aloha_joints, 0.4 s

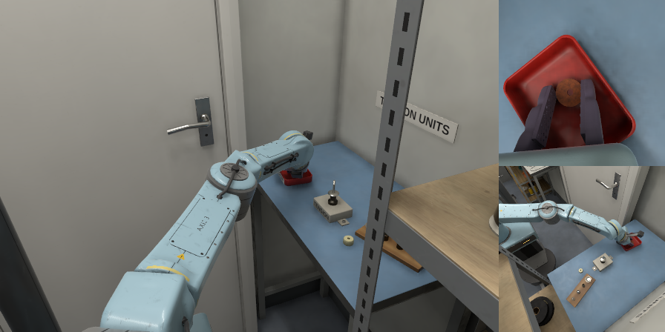R joints -63 91 -71 31 85 48 132, 601 655 19, 38 56 -74, 82 -57 0, 29. Torso joints 524. Camera 126 -249 609, 28 83 -49, 94 -35 -5
[-1.093, 1.594, -1.231, 0.545, 1.482, 0.839, 2.306, 0.40, 0.524]

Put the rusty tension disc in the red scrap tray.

[-1.093, 1.593, -1.230, 0.548, 1.483, 0.839, 2.303, 0.61, 0.524]
